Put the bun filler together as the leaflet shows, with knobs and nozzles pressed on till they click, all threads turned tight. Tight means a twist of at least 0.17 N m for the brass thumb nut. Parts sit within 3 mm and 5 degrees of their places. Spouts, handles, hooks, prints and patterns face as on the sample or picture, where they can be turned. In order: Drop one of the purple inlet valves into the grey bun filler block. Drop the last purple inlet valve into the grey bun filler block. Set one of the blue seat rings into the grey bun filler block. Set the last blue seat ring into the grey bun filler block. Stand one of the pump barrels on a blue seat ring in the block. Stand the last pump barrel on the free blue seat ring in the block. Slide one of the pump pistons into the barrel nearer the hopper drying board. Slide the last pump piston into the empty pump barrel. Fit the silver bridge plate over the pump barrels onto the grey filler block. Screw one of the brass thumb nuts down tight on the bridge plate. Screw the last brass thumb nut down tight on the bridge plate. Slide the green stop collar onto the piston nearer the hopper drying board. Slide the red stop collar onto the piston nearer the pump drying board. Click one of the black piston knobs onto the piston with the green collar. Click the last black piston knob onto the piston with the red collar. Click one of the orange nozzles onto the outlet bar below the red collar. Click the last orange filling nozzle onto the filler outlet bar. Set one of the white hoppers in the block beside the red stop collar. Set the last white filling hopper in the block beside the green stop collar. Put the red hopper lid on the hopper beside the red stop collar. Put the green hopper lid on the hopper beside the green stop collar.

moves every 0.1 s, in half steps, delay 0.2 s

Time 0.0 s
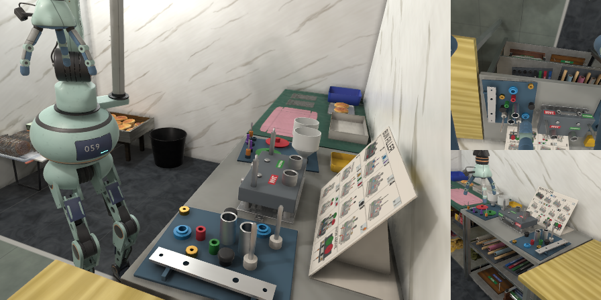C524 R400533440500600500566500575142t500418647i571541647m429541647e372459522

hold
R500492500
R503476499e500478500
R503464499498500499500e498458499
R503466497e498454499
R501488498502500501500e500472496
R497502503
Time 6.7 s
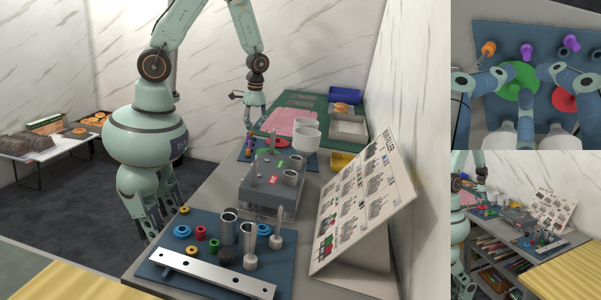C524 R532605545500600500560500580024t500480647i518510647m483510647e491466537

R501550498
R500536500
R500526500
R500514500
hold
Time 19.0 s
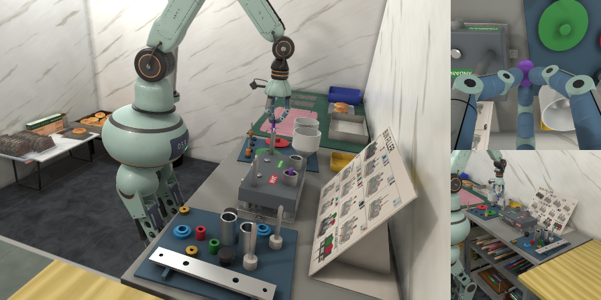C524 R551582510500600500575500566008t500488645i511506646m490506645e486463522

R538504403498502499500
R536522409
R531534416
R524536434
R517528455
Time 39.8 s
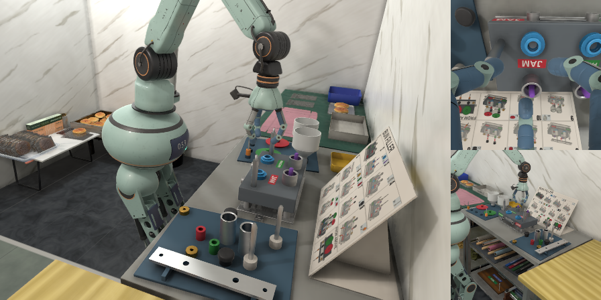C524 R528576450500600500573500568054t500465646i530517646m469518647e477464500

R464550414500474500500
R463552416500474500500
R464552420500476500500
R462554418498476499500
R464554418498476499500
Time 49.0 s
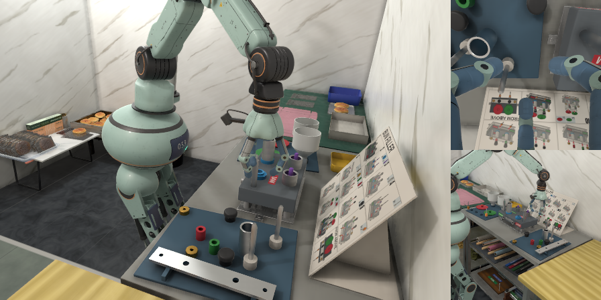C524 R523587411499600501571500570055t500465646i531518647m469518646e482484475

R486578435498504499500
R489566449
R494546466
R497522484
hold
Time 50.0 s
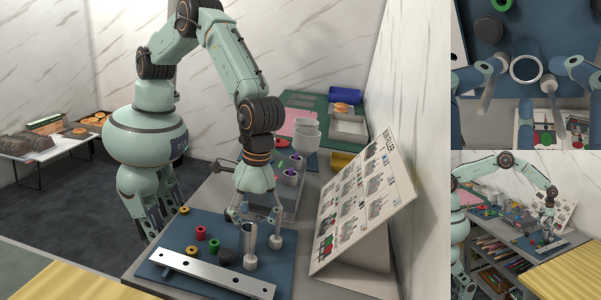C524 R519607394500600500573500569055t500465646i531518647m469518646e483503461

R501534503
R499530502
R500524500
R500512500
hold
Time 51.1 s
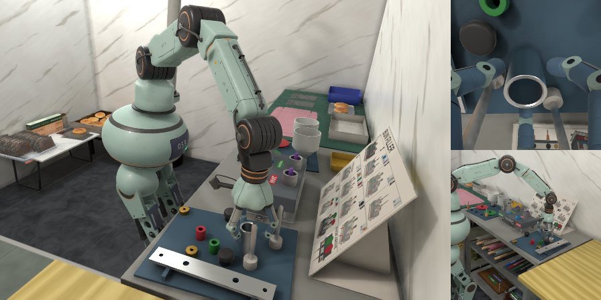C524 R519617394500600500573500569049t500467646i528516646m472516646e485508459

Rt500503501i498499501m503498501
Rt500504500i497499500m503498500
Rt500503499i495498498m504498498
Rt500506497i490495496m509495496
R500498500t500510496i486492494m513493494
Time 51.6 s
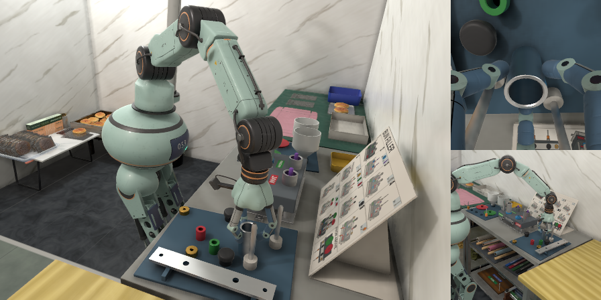C524 R519616394500600500573500569039t500472647i524514647m477514646e485508459

R500488500i487492495m512493495
R499474502t500509497
R500454511
R504438523
R508426541
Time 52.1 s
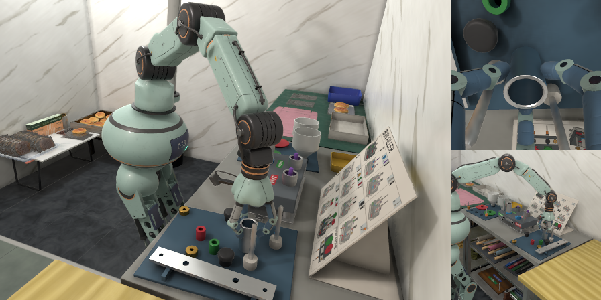C524 R519611395500600500573500569036t500473646i522513646m478512645e484504461

R511422557
R512418566500502500500
R513418569
R513420567502502501500i489491494m510495496
R513422567502502501500
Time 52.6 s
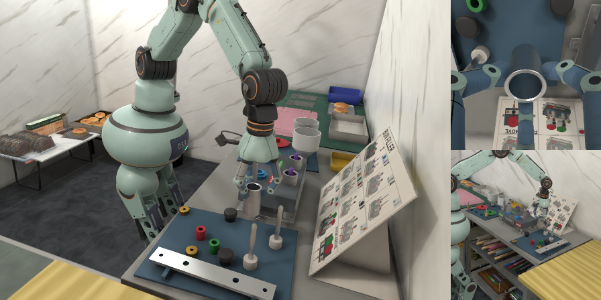C524 R522590411500600499573501568036t500473646i522514646m478512645e482484475

R513422569502502501500
R513422569502502501500
R513424567502502501500
R515428569502502501500i489490495
R515450580502502501500
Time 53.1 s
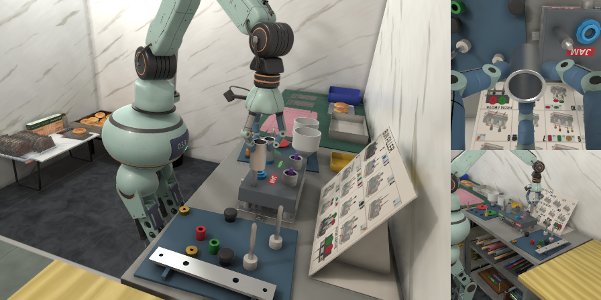C524 R526568429500600499575500566036t500473646i522513646m479512645e477469491

R515484585
R515532574500502500500
R512570558
R508590546502502501500
R507590539m508494496
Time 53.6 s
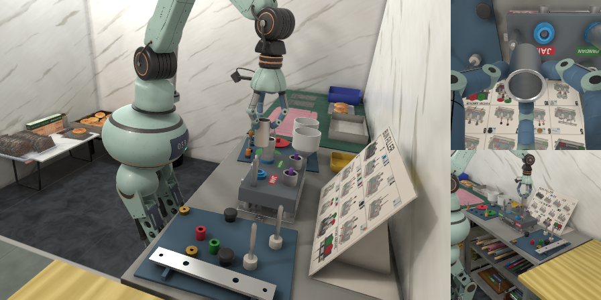C524 R530570450500600499576501565036t500473646i523513646m479513645e476463502

R507570528
R503546520
R500524511
hold
Ri489490494m508495497
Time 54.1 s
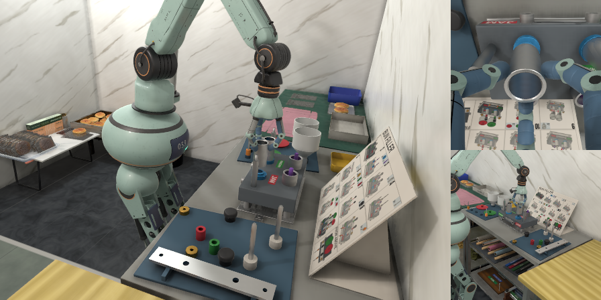C524 R531586457499600500576501565036t500473646i523513646m479512645e482467500

hold
R500500500
R503512499499500502500
R504524500501500503500
R504526500501500503500
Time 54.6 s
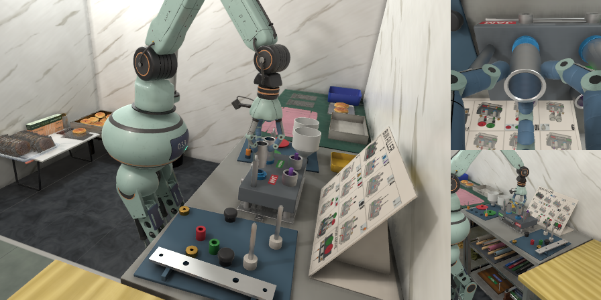C524 R531588457499600500576501565036t500472646i523513646m479512645e483468500

R503520499
R500516500
R499514502
R500508500
R500502500
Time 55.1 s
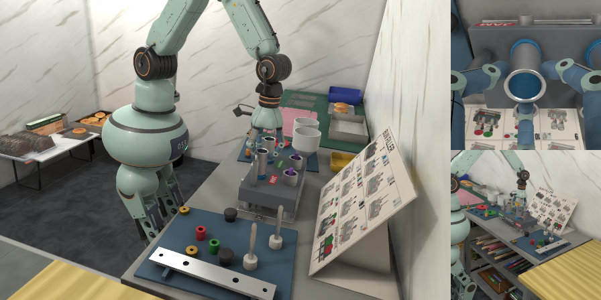C524 R532593457498600500576502565036t500472646i523513646m479512645e486470497

hold
hold
Rt500508497i492492496m505496498
R500498500t500503499i497497499m502499499
R500496500t500499500i501501500m499501500
R500492500t500497500i503502500m497502500
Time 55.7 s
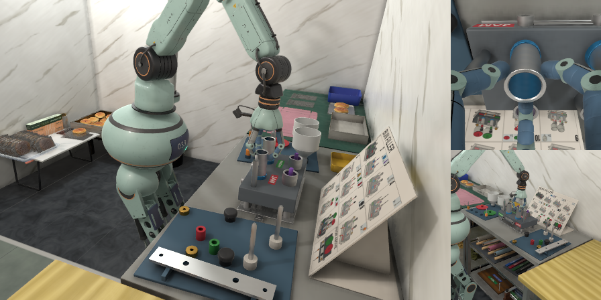C524 R532593457498600500576502565037t500472646i523513646m479512645e486470497

R500480500t500495500i504502500m496502500
R501468498t500493500i506504500m493504501
R501450492t500496500
R501438481t500506500i495498500m504498501
R506450449500502500500t500511500i490495500m509494500
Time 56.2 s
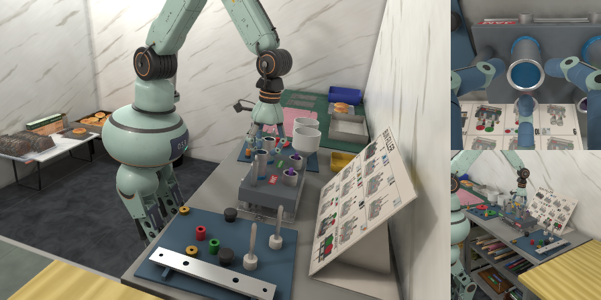C524 R532586456498600500576502565051t500465646i529517646m472516646e483468500

R509474420t500511500m510494500
R511492402t500505500i496498500m504497500
R512502400499502497500t500504500i496498500m503499500
R512510400t500502499i497498499m503498499
R511516402t500506498i492495497m508496497
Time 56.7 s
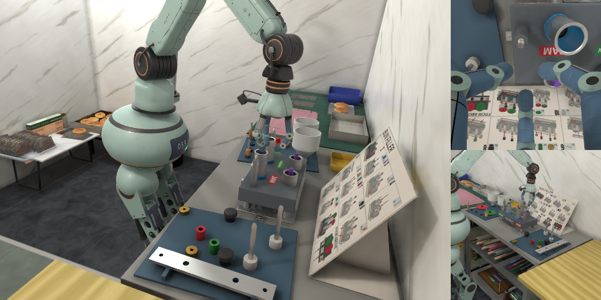C524 R534579435498600501577501563030t500476646i520512646m481511647e484473490

R510526404498502499500t500501499i498499499m502499499
R511534408t500504499i495497498m506497498
R510544416t500498501i501501501m499501501
R509550424498502499500t500503500i496498499m504498499
R505544440t500497502i504502502m496502502
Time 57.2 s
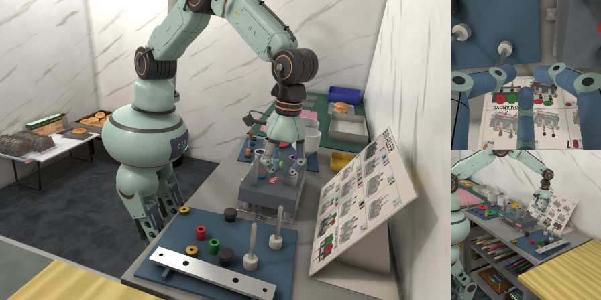C524 R537586409499600500578501563018t500481645i515509644m487508645e489491473

R504532461t500499501m496502502
R502516484i504502502m495503502
hold
R500500500
hold
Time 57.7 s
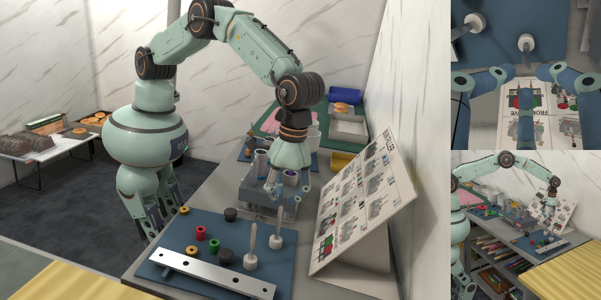C524 R538594400499600500579501562025t500479646i518510646m483510647e491502467

R500504500
R500520500
R500540500
R500556500
R499560502
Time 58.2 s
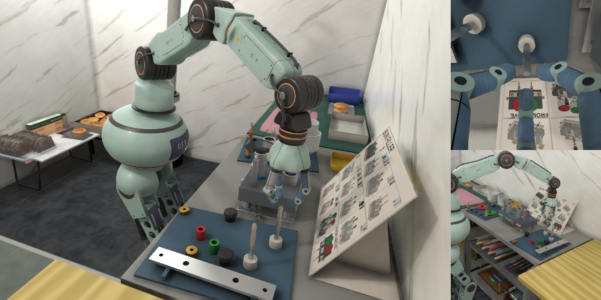C524 R538598400499600500579501562025t500479646i518510647m482510647e491504466

R499548502
R500532500
R500516500
hold
hold
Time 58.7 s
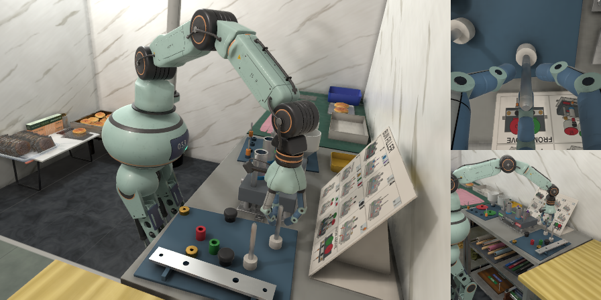C524 R538610400499600500579501562025t500479646i518510647m482510647e493510464

hold
Rt500505500i496498500m505497500
R502502501
Rt500505500i496497500
R501500498t500505500i496497500m505497500
Rt500505500i496497500m505497500
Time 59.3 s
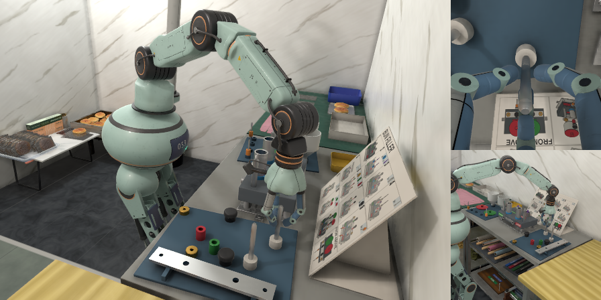C524 R538610400499600500579501562017t500484646i515509647m486508647e493510464

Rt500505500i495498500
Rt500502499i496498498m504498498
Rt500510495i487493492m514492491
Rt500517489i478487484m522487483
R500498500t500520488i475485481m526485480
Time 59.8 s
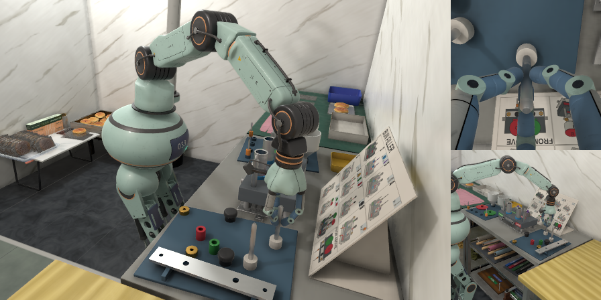C524 R538610400499600500579501562008t500488646i511506646m490506647e493510464

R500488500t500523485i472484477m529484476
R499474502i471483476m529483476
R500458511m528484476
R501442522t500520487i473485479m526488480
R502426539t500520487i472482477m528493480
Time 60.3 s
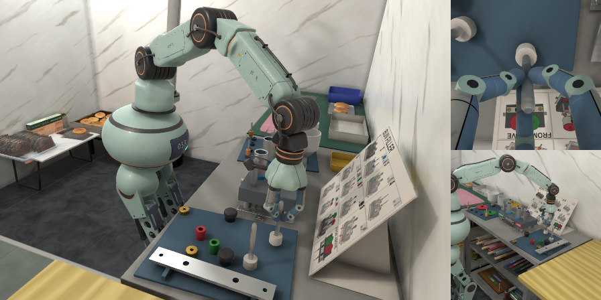C524 R538605401499600500579501562004t500491645i510507646m491499644e492506466

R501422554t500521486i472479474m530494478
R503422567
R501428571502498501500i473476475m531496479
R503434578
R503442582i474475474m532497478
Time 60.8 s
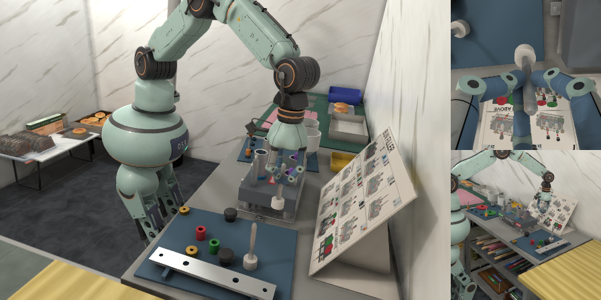C524 R539582418499600499578501563004t500491644i509509646m491499644e489486478

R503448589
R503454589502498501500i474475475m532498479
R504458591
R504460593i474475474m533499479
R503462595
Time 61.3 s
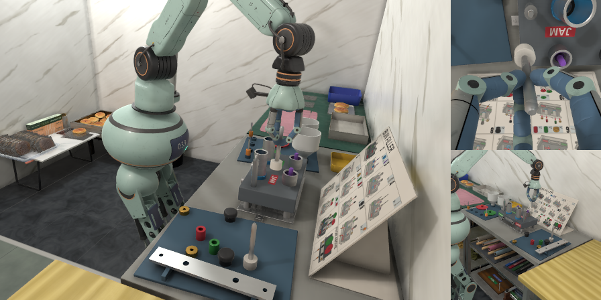C524 R539570440499600499577501563004t500492644i510508646m491499644e483470495

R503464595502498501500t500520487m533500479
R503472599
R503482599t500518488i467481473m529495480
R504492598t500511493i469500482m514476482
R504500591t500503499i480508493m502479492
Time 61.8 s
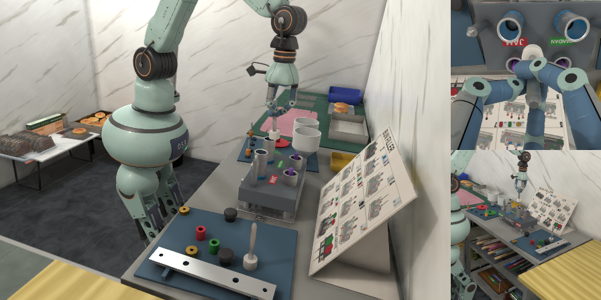C524 R540562467499600499577501564014t500508634i503482633m517510633e476460510

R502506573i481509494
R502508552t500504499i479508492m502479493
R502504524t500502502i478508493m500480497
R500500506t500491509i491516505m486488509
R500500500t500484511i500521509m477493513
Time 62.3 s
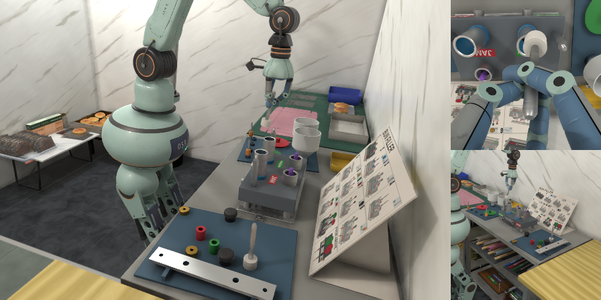C524 R541563484499600500577501564019t500512635i504481637m519509634e474458517

Ri499521508
R501500498499498497500
R504506495496498488500t500520487i459495471m525472472
R505512491492500480500t500525484i455489467m531473469
R505516491489500477500t500525483i460488469m534473467
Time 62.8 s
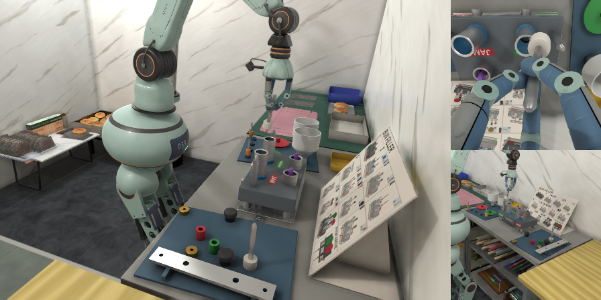C524 R542564484503600499576498565001t500498646i512495648m498509647e472457518

R505514491489500477500i465494473m527470469
R504508495495500485500m522469472
Rt500516488i469499478m517470475
Rt500488506i501517506m483489505
R500500500t500487506i500517505
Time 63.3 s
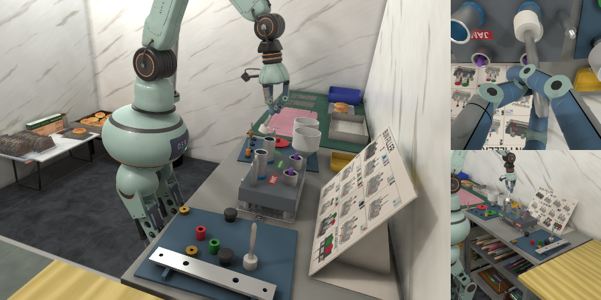C524 R543567482518598492576491565014t500509641i503485642m514514642e469455519

R500500500501500498500t500512489i467499475m515469476
R498500499500500489500t500519486i463496472m522469472
R497502497499500478500t500520486
R494502498499500474500i465498474m519470474
R494500498498500482500
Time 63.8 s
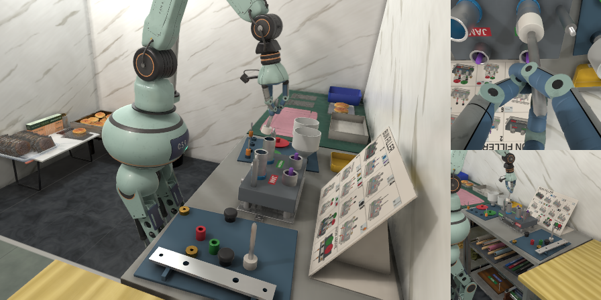C524 R543567482527596492574485565012t500508641i505485643m513513642e466454520

R498498499
hold
R500502500t500514489i468499477m515470477
Rt500508493i474503485m509474485
Rt500503498i481507493m503479493
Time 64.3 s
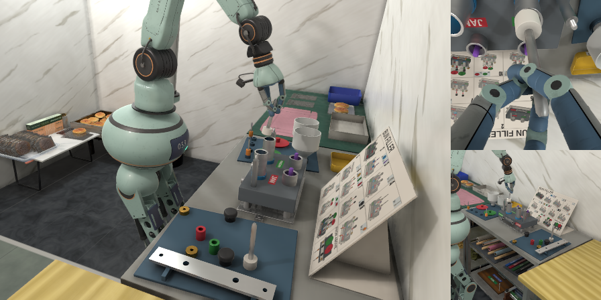C524 R543567481534594492573479565013t500508642i504485642m514513642e463453520

Rt500497502i489512500m495483500
Rt500494503i493514502m492486501
Rm493486501
hold
Rt500496502i491513501m495488500
